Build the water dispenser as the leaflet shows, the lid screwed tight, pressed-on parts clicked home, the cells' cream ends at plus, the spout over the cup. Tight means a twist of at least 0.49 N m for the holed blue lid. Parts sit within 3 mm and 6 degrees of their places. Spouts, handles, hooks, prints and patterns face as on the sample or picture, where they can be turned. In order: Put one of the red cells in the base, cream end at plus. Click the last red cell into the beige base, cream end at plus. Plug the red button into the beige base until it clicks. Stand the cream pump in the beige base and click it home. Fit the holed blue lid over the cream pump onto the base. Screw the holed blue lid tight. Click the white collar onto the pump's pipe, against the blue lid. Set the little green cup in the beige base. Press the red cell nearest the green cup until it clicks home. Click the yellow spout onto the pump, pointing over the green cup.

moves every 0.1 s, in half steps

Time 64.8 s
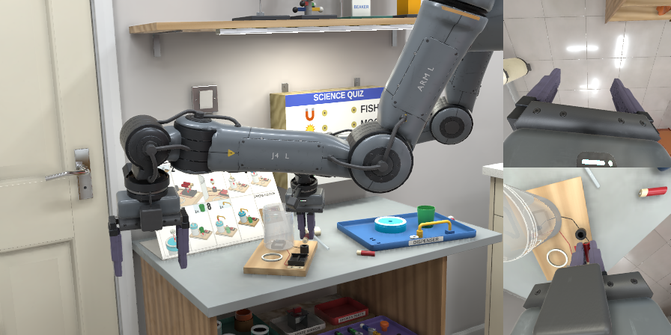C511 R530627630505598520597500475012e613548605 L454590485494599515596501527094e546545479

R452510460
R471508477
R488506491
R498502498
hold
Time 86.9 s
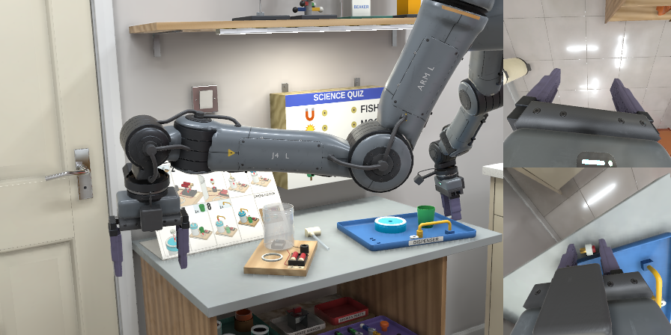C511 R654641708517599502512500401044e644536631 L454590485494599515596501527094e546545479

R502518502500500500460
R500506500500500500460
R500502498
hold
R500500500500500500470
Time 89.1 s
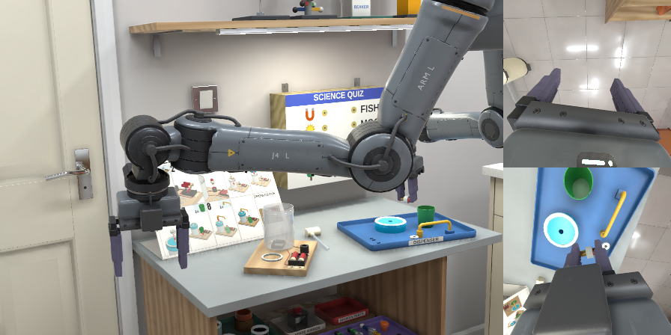C511 R607616676511599513575500434029e644551594 L454590485494599515596501527094e546545479

R401512433500472500500e508498496
R401516431500480500500
R401520435
R401526435500498502500
R405534436
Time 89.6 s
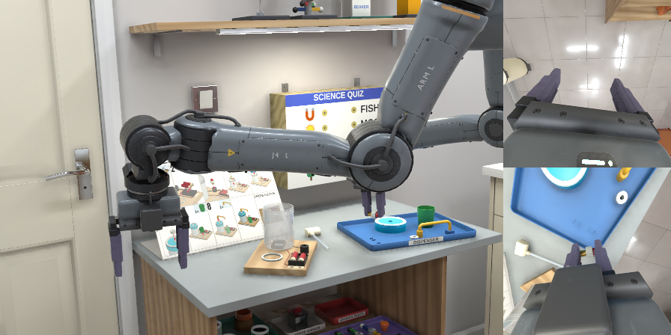C511 R579622658509598514582500443029e644550596 L454590485494599515596501527094e546545479

R411540438
R422546446
R438548457
R461538472
R481526487
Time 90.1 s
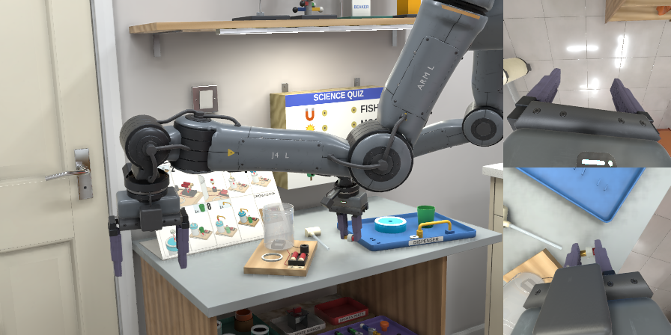C511 R562634646509599514582500443029e635550602 L454590485494599515596501527094e546545479

R494512496
hold
R500500500
hold
hold
R500506500
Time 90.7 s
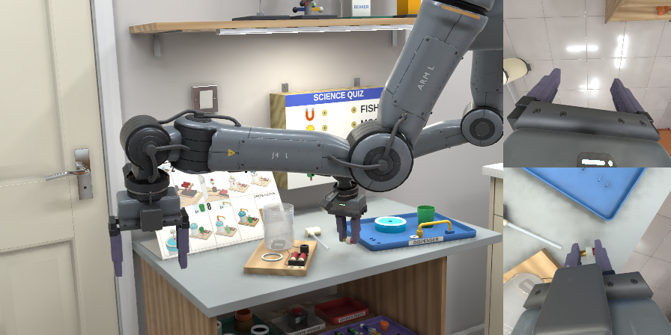C511 R562635646509599514582501443029e634550603 L454590485494599515596501527094e546545479

R500512500
R500520502500500498500
R498526502
R498524500
R500520500500500500514e493498512
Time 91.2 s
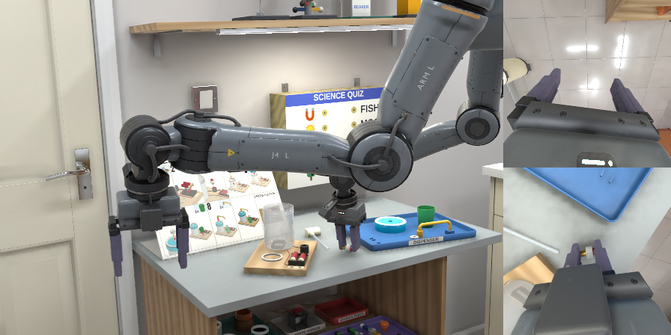C511 R562641646510598514582500443029e631550604 L454590485494599515596501527094e546545479

R502512500
R500506500
hold
hold
hold
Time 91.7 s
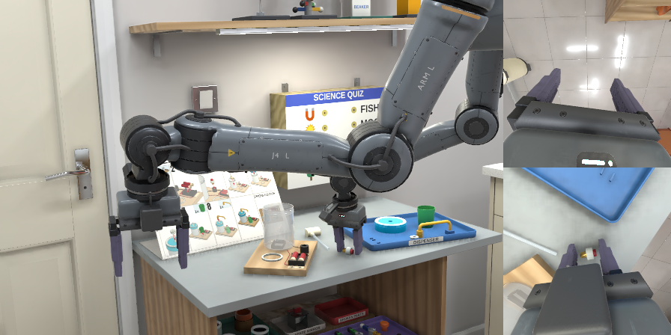C511 R562642646510598514582500443043e631550605 L454590485494599515596501527094e546545479

R500500502
hold
hold
hold
R500492498
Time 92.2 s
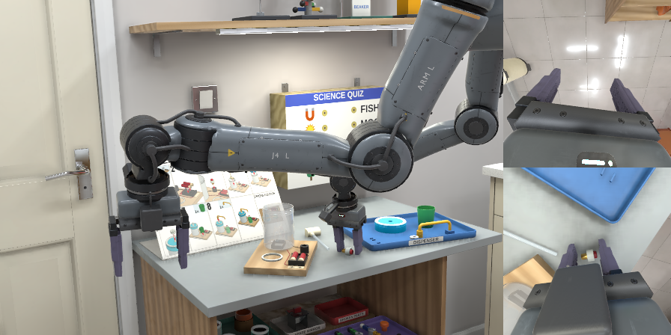C511 R562642646510598514582500443043e631550605 L454590485494599515596501527094e546545479

R498482498500498500500
R498470498500492502500
R498460498500484504500
R500464496504468508500
R500472494505454512500
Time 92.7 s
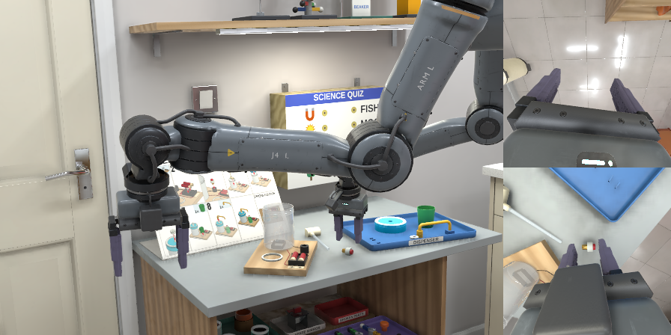C511 R561633645502598517592505460043e637550604 L454590485494599515596501527094e546545479

R504480496509442512500
R504484496513434515500e572468555
R506488494517432515500
R506490492521434513500
R506490490526434511500
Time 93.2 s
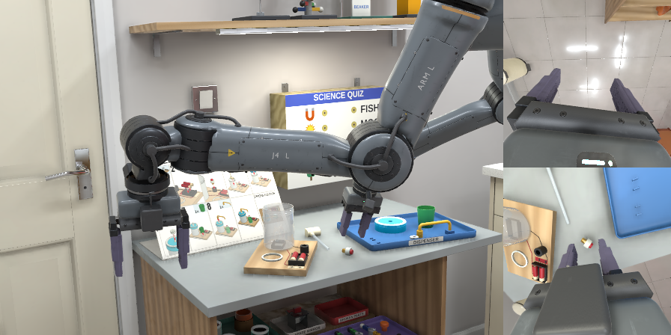C511 R563629643476593527596518523043e655540619 L454590485494599515596501527094e546545479

R508490490528434509500
R510490492532438509500
R508492492536440508500
R506494492536446506500
R504496494532456505500
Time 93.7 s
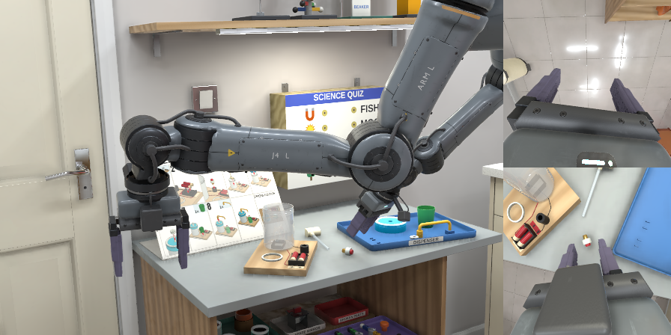C511 R565627641453581534566507575043e662528633 L454590485494599515596501527094e546545479

R502498498524470505500
R500500498516482503500
R500500500508492500500
hold
hold
hold
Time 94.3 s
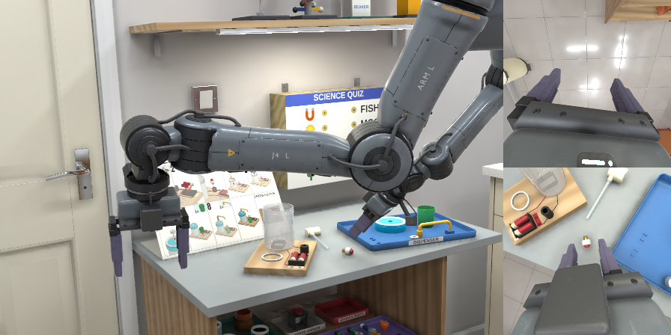C511 R566627641447577536556500583043e662527634 L454590485494599515596501527094e546545479

R496512500
R492526500
R486540499498498500500
R482550503
R484546507
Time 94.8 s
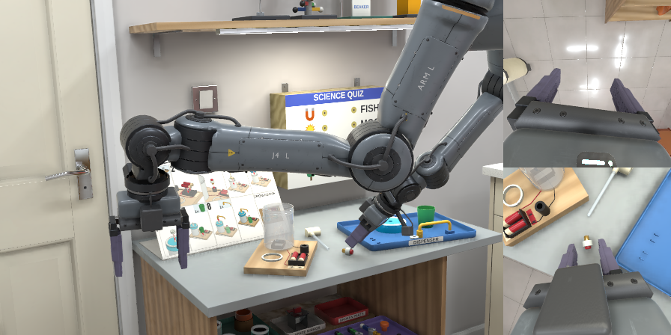C511 R563635641447577535555500583043e658532630 L454590485494599515596501527094e546545479

R488536505500500500460
R494524504500500500460
R498514502500500500460
hold
R500500500500500500463
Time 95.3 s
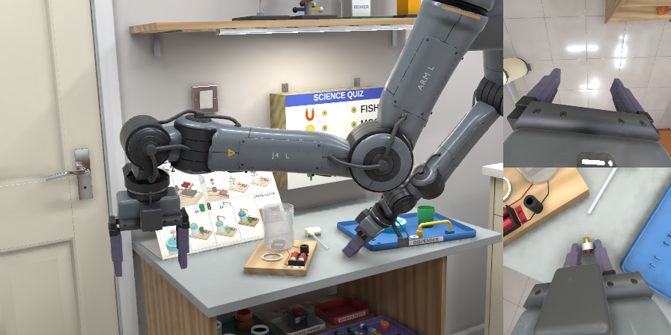C511 R561641642447577535555500583022e654536627 L454590485494599515596501527094e546545479

hold
hold
hold
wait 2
R500494500502498498500
R500486500504494496500
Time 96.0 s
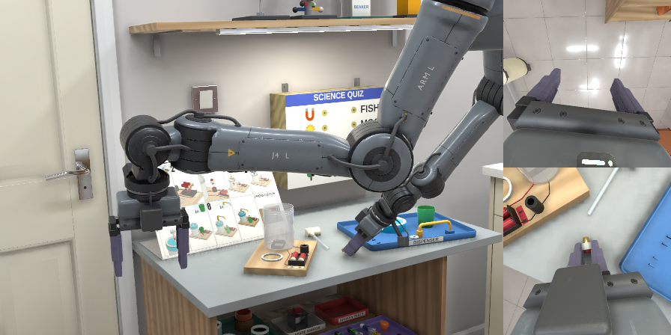C511 R561640642447577535554499584019e654536628 L454590485494599515596501527094e546545479

R496476500512486491500e497486522
R492470500523476483500
R486472499529464473500
R482478497534456468500
R476480497536452466500
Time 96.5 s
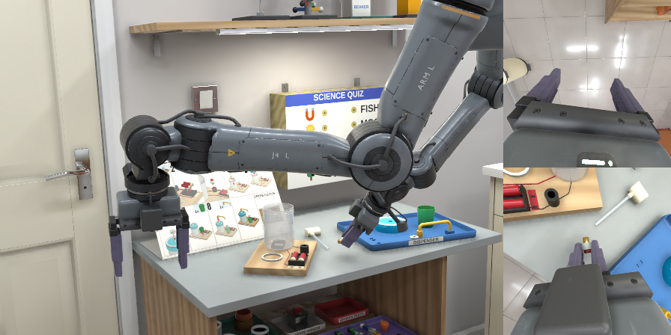C511 R558633641453579539522467592019e651532634 L454590485494599515596501527094e546545479

R474484495534450466500
R474486495532448467500
R474488495532448467500
R472488495531448469500
R470488493531448469500
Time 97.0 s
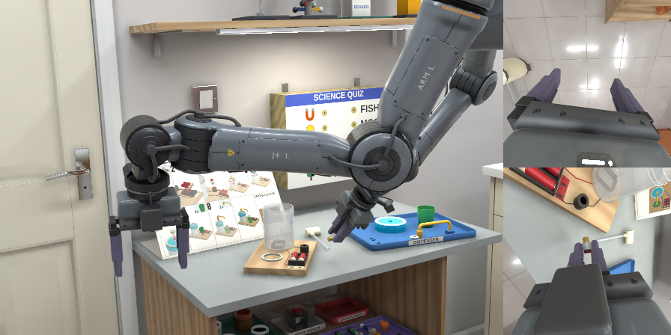C511 R550630640457580542464442573019e641530640 L454590485494599515596501527094e546545479

R472490495531448469500
R470490495533448470500e453490516
R470490495535448470500e447490514
R470490495537450470500
R470492495541452470500
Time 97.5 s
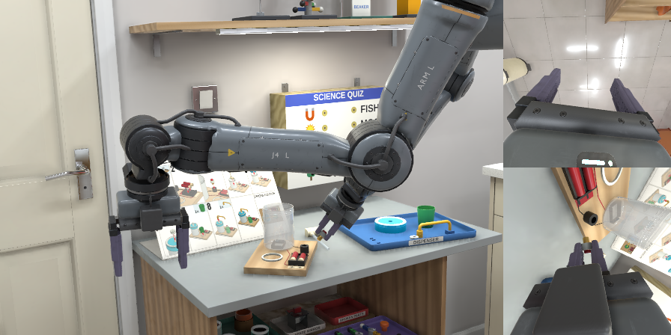C511 R542627638458577548421443523019e628527643 L454590485494599515596501527094e546545479

R470492497546454468500
R468492497548456466500
R468492499552458464500
R472496499556460461500
R472498499556466461500
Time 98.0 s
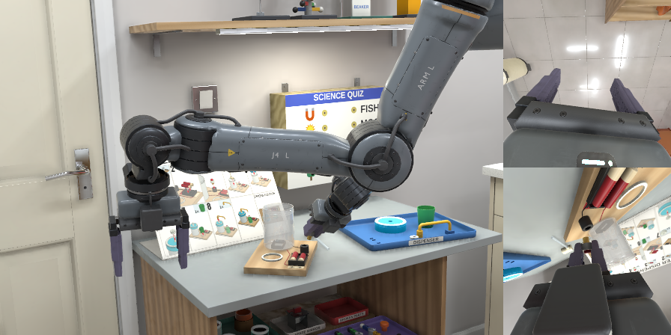C511 R533625638459562567409478465019e607526640 L454590485494599515596501527094e546545479

R476500499552472462500
R482504499548478464500
R490506500533486474500
R496504500519492485500
R500502502508496492500
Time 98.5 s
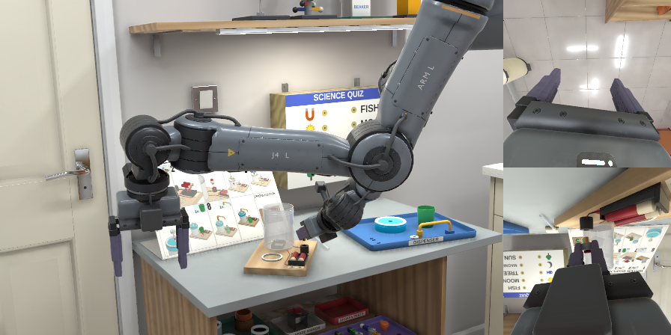C511 R530626638461548579415514450019e593528630 L454590485494599515596501527094e546545479

hold
hold
hold
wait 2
R502502498496502500500
R502504498492502498500
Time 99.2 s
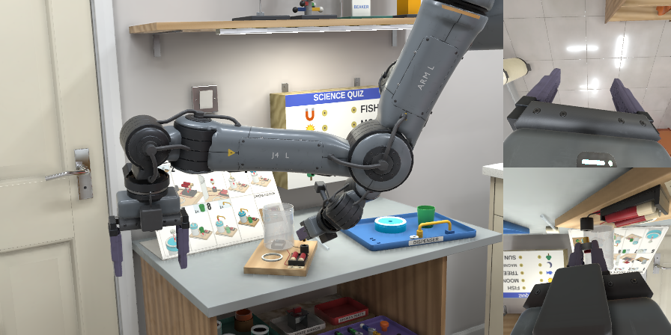C511 R530626638462550578414514450019e593528630 L454590485494599515596501527094e546545479

R500508498488500495500
R500512498484500495500
R500514500486502495500
R502516500490502496500
R500516498
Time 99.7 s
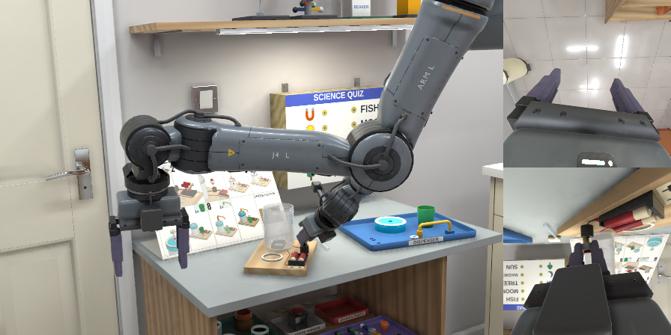C511 R530629638466559573414512450019e598529632 L454590485494599515596501527094e546545479

R500516498496500500514
R502520498496498500500
R502522498
hold
hold
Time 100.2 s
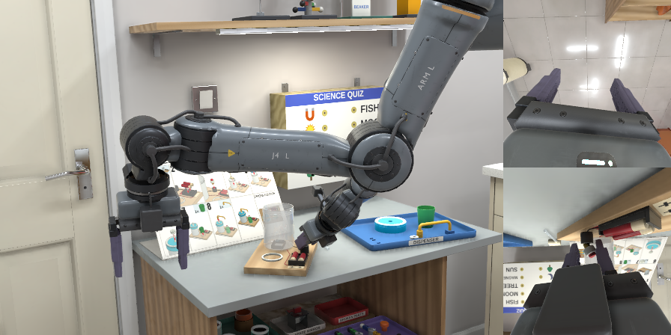C511 R530632637465560572415511449033e598531631 L454590484494599515596501527094e546545479

hold
hold
hold
hold
R500490500
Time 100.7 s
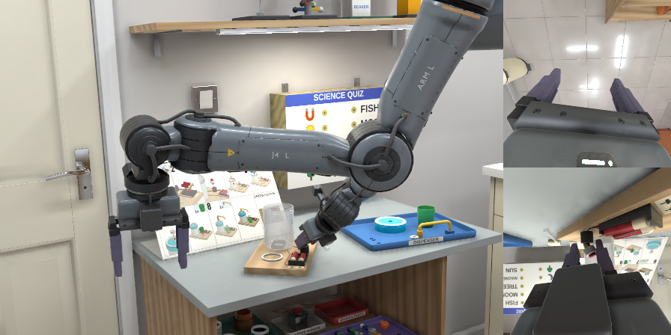C511 R530632637465560572415511449033e598530631 L454590485494599515596501527094e546545479

R500480500
R498470502496500498500
R498468502490500496467
R498480504482500491500
R496494506473500487500
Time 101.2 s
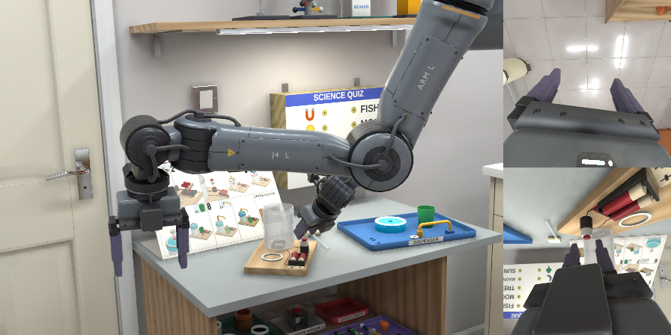C511 R530625638469569565415510448033e603527638 L454590485494599515596501527094e546545479

R494498508469500485500
R494500508469500485500
R496502506476500489500
R498502504484500493500
R498506502
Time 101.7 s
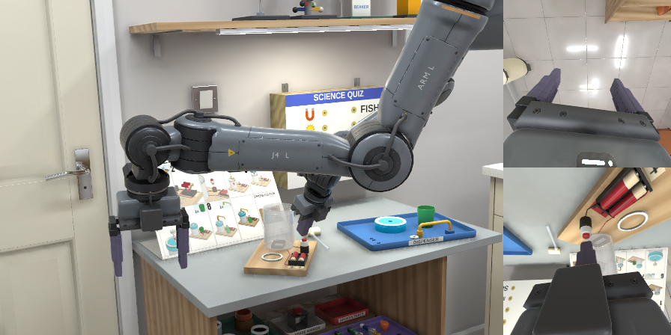C511 R529625640477584548416508446000e613530638 L454590485494599515596501527094e546545479

R500514500
R502520496
R506522496
R510528494
R512536493
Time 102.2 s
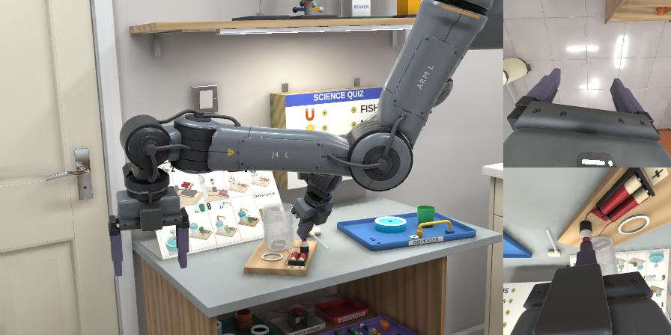C511 R529628639476584549416507447000e612531637 L454590485494599515596501527094e546545479

R514538491
hold
hold
R514540491
R514542491
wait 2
R502504492500500500510 L502500494
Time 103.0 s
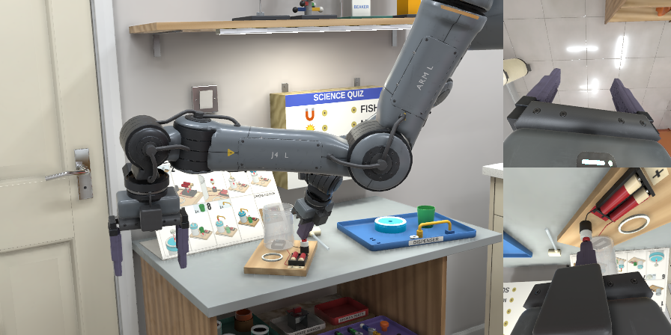C511 R529628639476583550416507447000e612531637 L454590486494599516596501527094e546545479

R502504492500500500505
hold
hold
R502504498
R506500500500502500518
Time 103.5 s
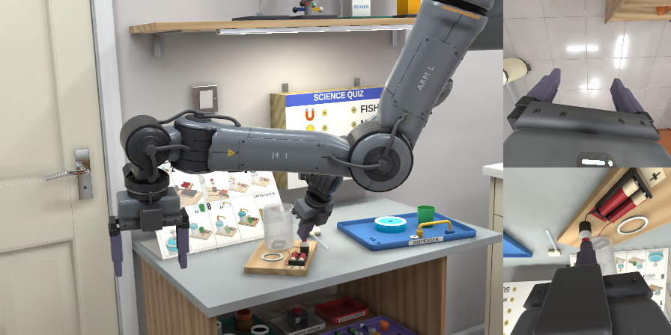C511 R529628639476583550415507447000e612531637 L454590485494599515596501527094e546545479

R514494505502504502500
R531488517508510506500
R552482534514520511500
R568488545519524515500
R572502547521526517500
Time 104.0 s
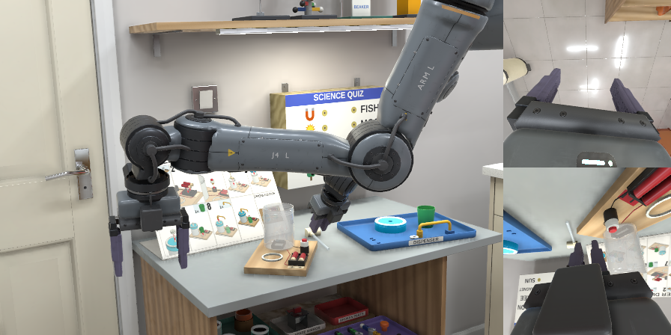C511 R542625647477574563408504462018e617527642 L454590485494599515596501527094e546545479

R560510543519522515500
R537510530514514511500
R519508517508508506500
hold
R500502500
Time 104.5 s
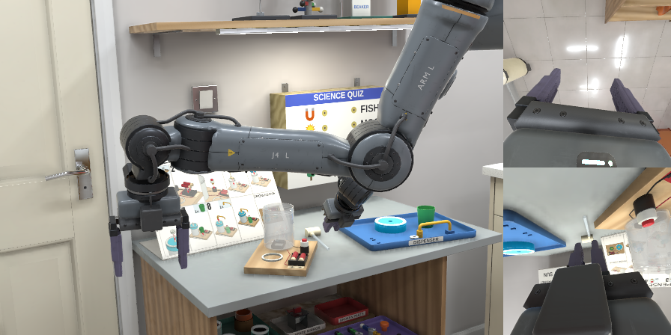C511 R549627652479567571404500471018e617526644 L454590485494599515596501527094e546545479

hold
hold
R498508502500502500500
R496516506
R494526508500502500500
R493536514500502500500
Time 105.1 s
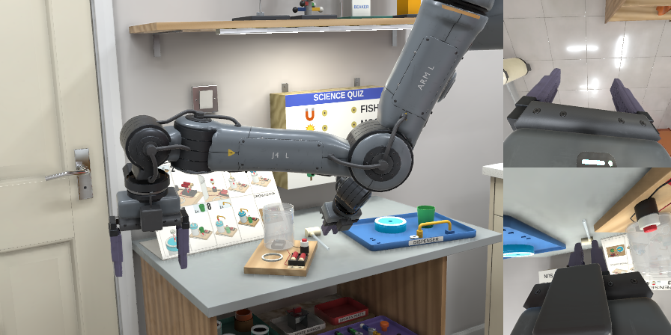C511 R548630653480567572404500473018e615528641 L454590485494599515596501527094e546545479

R493542516500502500500
R493540516
R495534514
R497526512500500500482
R498516508
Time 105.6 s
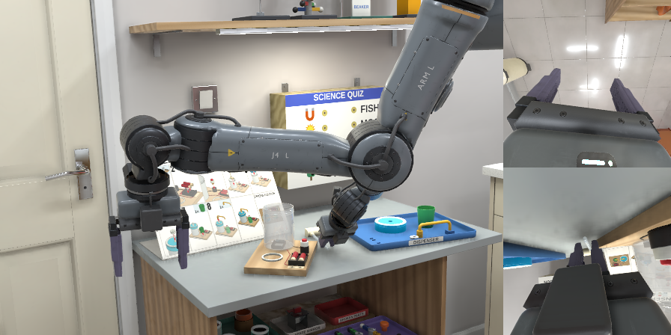C511 R547640658480567572404500474018e611533635 L454590485494599515596501527094e546545479

R498508502
R500504502
hold
hold
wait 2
R500492500500500502500
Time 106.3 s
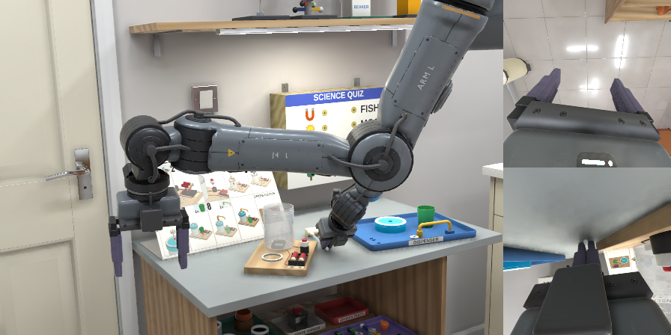C511 R547641658480567572404500474006e611533634 L454590485494599515596501527094e546545479

R500480500498502504500
R494456504493508514500
R486432507487516525500 L500500500
R471414513478524539500
R459402514470530549500
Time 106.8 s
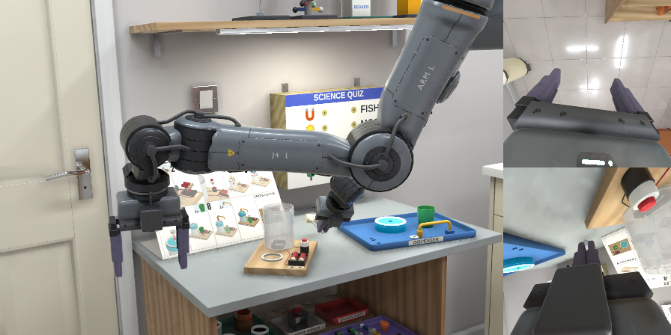C511 R543626659475570567403479486006e620527643 L454590485494599515596501527094e546545479

R447398518466536552500
R439400523464538552500
R433400525462538552500
R433400525460540552500
R433400523456540550500
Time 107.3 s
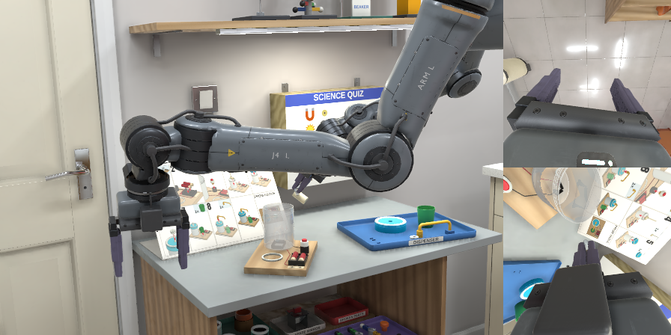C511 R526598665460576551429439535006e633526645 L454590485494599515596501527094e546545479

R435398519454540546500
R439392511454542544500
R448392502452542542500
R467400482448540540500
R485414467448540538500
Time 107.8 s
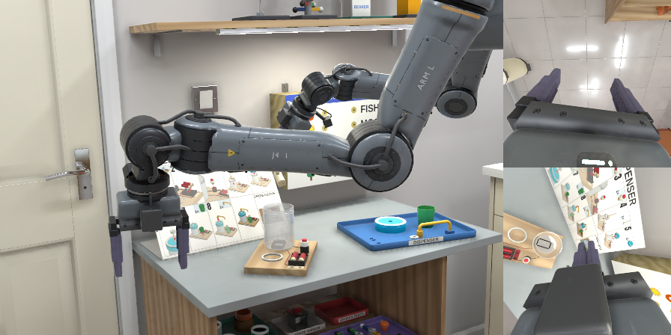C511 R512569665444576533478448583006e627538630 L454590485494599515596501527094e546545479

R506454454446540534500
R516496449446538532500
R520532457453532526500
R515552471459526520500
R507544484471518515500
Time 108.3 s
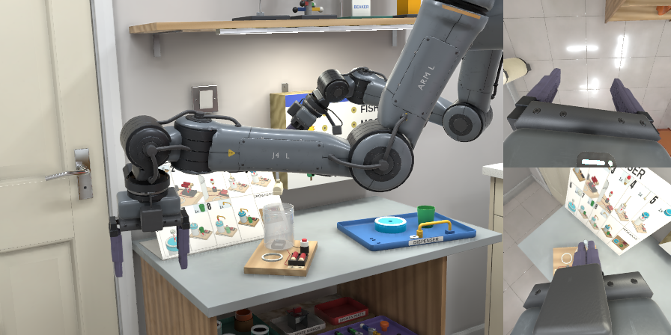C511 R515570653433572518518492598006e627549608 L454590485494599515596501527094e546545479

R502528492486510507500
R500514498494504502500
hold
hold
hold
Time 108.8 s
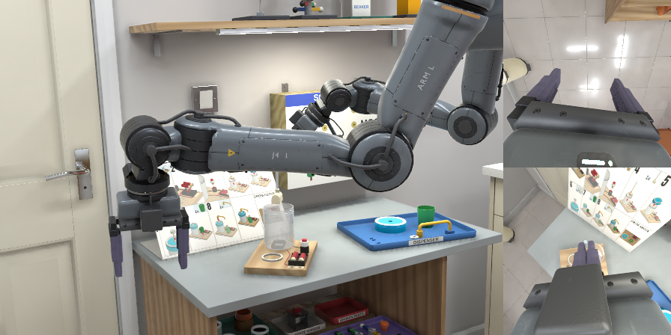C511 R515574652431571516523500597006e628550605 L454590485494599515596501527094e546545479

R500510502
R500524502
R500544500
R500562500
R502572498
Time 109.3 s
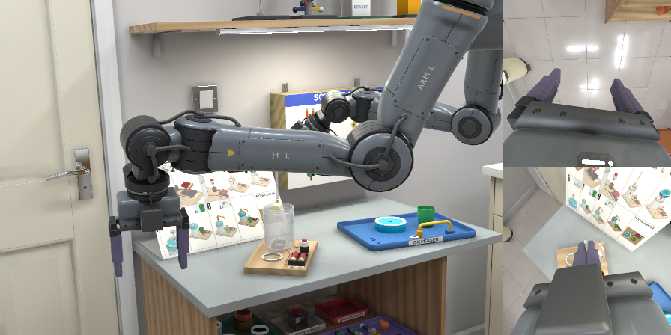C511 R515583653431571516522500597006e631550604 L454590485494599515596501527094e546545479

R502572500
R500568500500502500500
R500562500
R500548500
R500534500
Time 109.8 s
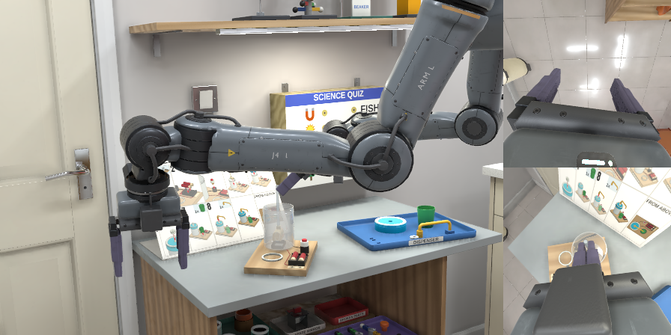C511 R515601653431571517523500597006e632550604 L454590485494599515596501527094e546545479

R500522500
R500516500
R500510500
R500506500500500500514
hold
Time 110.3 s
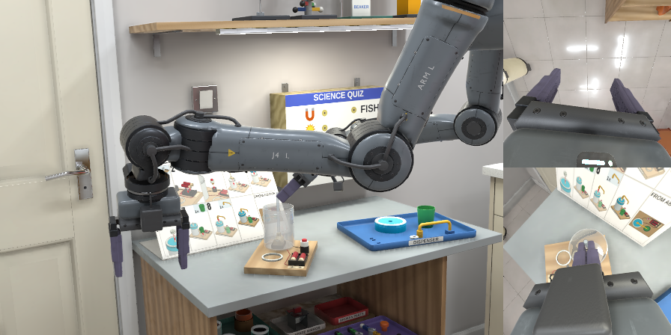C511 R515605653431571517523500597006e631550604 L454590485494599515596501527094e546545479

R500502500
hold
hold
hold
R500486500
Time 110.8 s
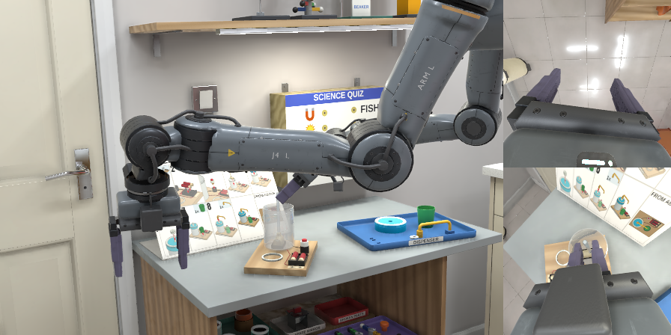C511 R515605653431571517523500597020e631550604 L454590485494599515596501527094e546545479

R500470500
R500458500
R500456500500500494480
R498474500497500482500
R494492502491500472500
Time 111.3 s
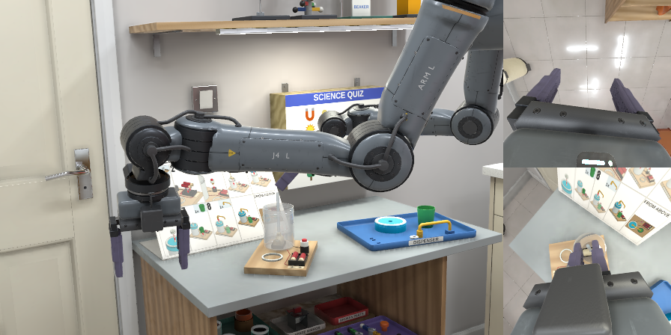C511 R515596653438577515523499597020e630550605 L454590485494599515596501527094e546545479

R494502502492500466500
R496506502492500464500
R498508500490500463500
R498506500490500463500
R496504500492500462500
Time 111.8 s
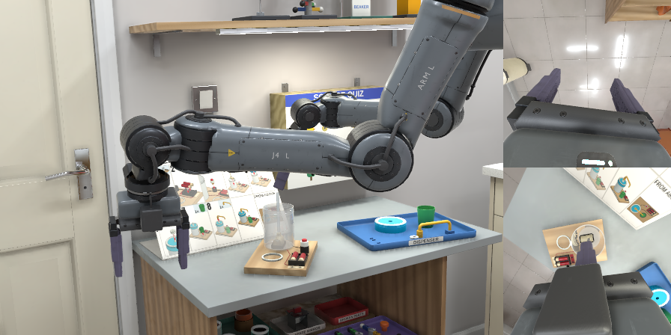C511 R514598653468594508523500597000e610546609 L454590485494599515596501527094e546545479

R496502500492500464500
R498500500491500470500
R500502498493500476500
R500508500497500486500
R500514500
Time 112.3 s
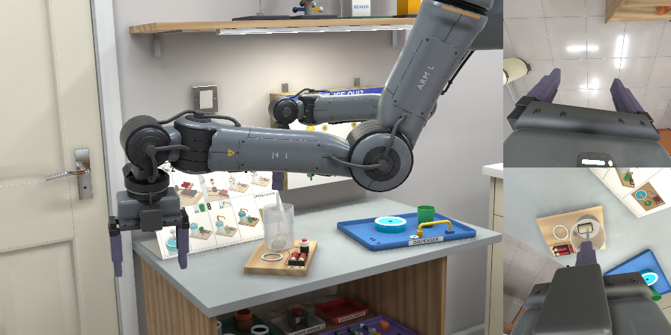C511 R514599653490599502523500597000e594539612 L454590485494599515596501527094e546545479

R506522498
R508526496
R510530492
R515538489
R514540491
